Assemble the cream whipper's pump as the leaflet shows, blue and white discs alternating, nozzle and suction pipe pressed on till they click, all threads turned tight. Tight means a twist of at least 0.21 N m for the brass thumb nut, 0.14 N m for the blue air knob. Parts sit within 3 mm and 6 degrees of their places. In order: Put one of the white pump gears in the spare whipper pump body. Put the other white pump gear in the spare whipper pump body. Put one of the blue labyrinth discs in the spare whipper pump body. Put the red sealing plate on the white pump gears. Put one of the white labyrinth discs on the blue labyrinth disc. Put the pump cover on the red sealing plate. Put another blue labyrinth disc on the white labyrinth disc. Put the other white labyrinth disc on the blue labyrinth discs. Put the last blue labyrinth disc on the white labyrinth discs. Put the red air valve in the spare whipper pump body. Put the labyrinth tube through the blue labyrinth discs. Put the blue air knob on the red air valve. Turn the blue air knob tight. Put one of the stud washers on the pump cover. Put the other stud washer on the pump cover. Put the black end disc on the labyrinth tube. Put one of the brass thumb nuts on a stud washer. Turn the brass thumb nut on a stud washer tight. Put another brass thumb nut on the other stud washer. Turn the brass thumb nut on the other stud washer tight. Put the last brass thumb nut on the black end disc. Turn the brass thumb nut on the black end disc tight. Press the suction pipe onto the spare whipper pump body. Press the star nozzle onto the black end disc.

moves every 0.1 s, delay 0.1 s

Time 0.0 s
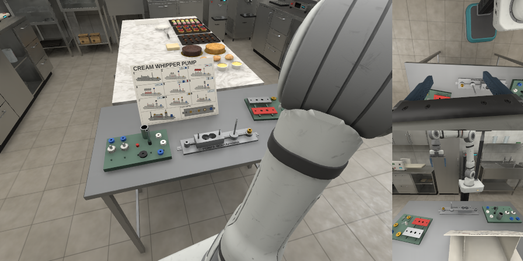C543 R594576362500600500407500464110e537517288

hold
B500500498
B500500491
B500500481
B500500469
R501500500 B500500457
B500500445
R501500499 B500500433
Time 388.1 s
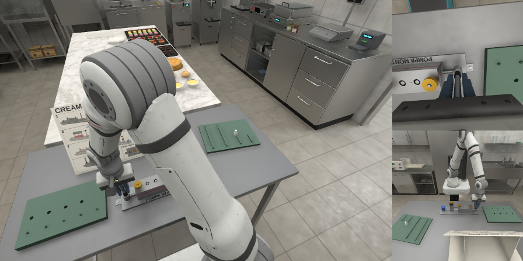C543 R436665340500600501407500464021e482531307

hold
hold
R500485499
R500470499499500500500
R501458499
R504457502500500500503
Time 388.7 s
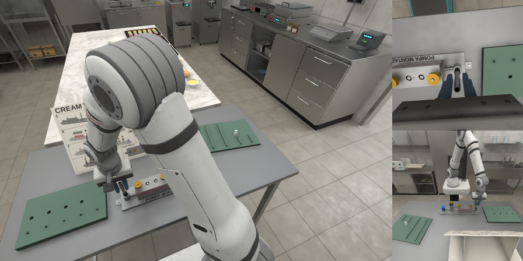C543 R436654340500600500407500464021e488527303

R516469513
R531484523
R542497531
R544502533
R544505533
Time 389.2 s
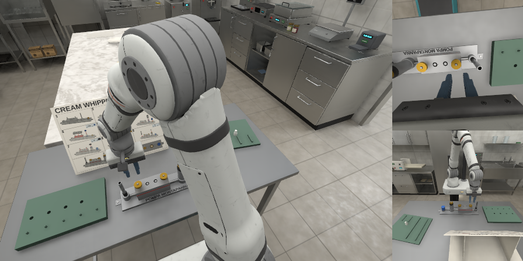C543 R452646352499600500407499464024e499523303

R544506533
R544506533
R545506533
R545505533
R544506533
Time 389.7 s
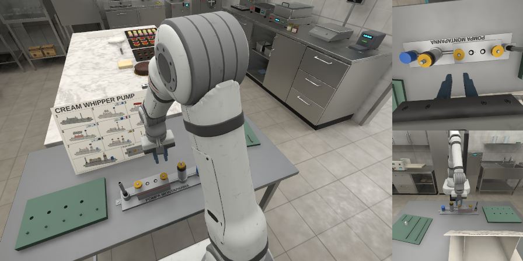C543 R475649369499600500407499464024e507524311

R544506533
R544506533
R544505533
R544505534
R544506534
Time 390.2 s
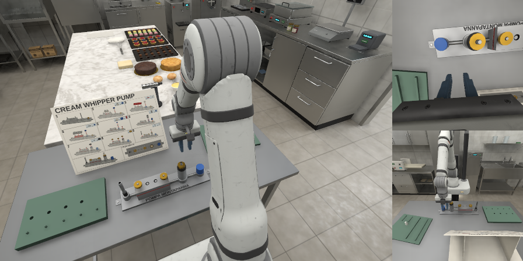C543 R497652386499600500407499463024e515527322

R544506533
R544506532
R544505533
R544505533
R544505533
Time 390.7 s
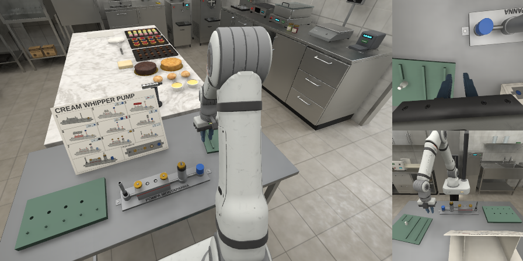C543 R520655404499600500407499464024e524534334

R544505532
R544505533
R544506533
R544506533
R542507531
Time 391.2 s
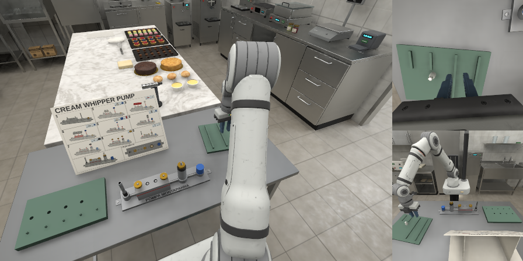C543 R543658421499600500407499463024e535544345

R538509528
R527511520
R515511512
R506507504
hold
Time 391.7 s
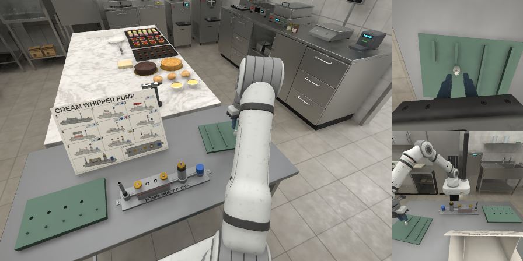C543 R555663430499600500407499463024e542554352

hold
hold
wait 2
R500507500
R500515500500499500500
R500518500
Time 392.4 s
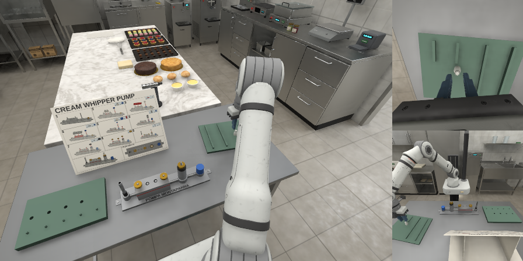C543 R555665430500600500407500463024e542555354

R500514500
R500507499
hold
hold
R500500500500500499476
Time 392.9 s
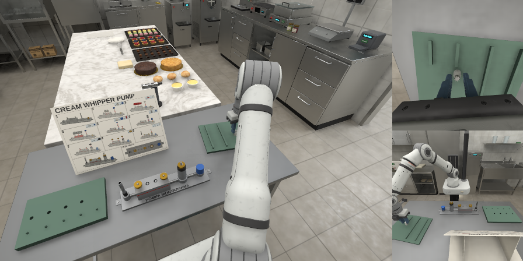C543 R555670430500600500407500463024e542556355

R500500500
R500500500500500500500
hold
hold
hold
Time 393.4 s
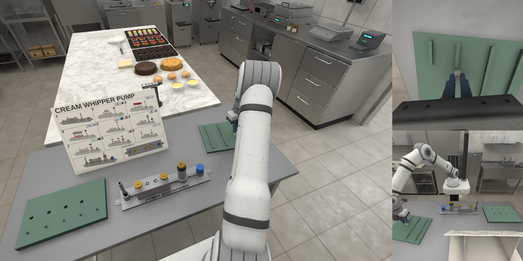C543 R556670430500600500407500463009e542557355

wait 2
R500494500
R498487498
R488480487
R476477474
R466476465
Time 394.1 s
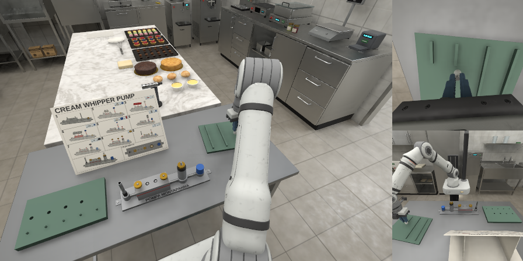C543 R552664426500600500407500463009e539549349

R462479462
R461481460
R461482460
R461482459
R461483459
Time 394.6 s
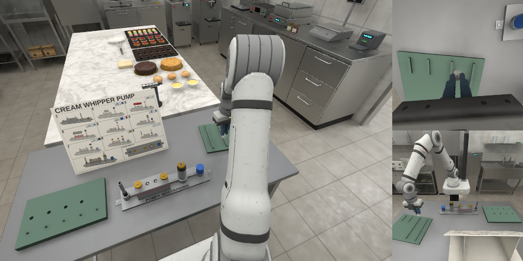C543 R533653407500600501407501463009e529533333

R461483460
R461483460
R460482460499501501500
R460482460
R461483460
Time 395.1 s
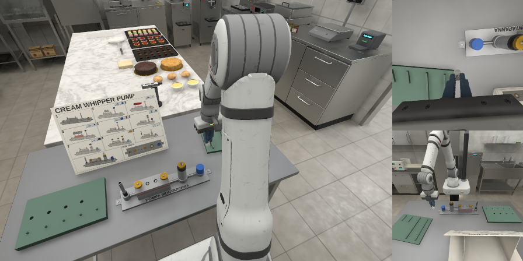C543 R512644386500600500407500463009e521523314

R461483460
R461484460
R463487462
R472493471
R481500482
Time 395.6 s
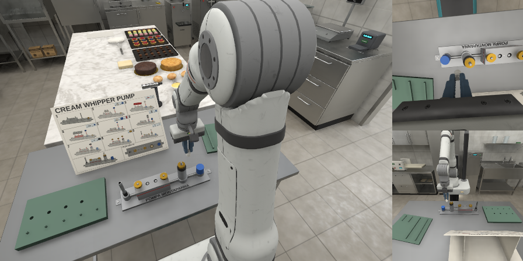C543 R493637365500600500407500463009e518518297

R490505492
R496508498500500500500
R500506500
hold
hold
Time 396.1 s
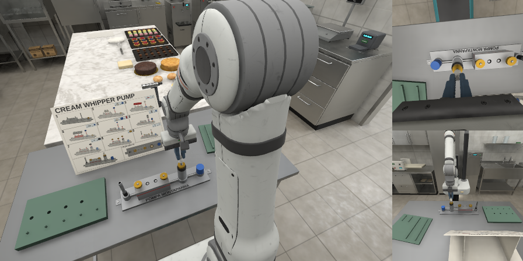C543 R489639362500600500407500464009e517518297

hold
R500500500
R500503500
R500505500
R499505500
R500504500
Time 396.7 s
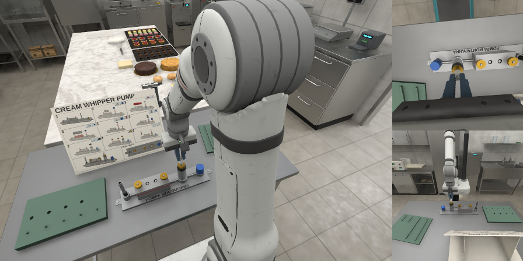C543 R489641362500600500407500464009e517519298

R500502500
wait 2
R500502500
R500504500
R500506500
R500507500
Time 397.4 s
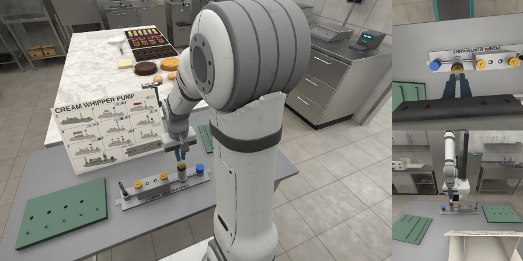C543 R489641362500600500407500464009e516519299

R500509500
R500511500
R500512500
R500514500
R500516500
